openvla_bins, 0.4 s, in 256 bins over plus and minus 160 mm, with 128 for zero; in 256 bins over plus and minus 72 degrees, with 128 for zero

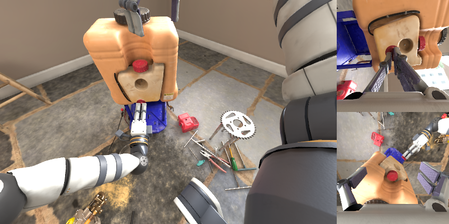R -29 -223 295, 0 59 81, -70 57 -42, 120. L -120 -19 498, -9 -80 59, 10 -60 -80, 4. Camera 746, 0 -59 -81

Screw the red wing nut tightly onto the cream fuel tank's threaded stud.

128 128 128 128 128 128 255 130 95 121 129 134 123 0
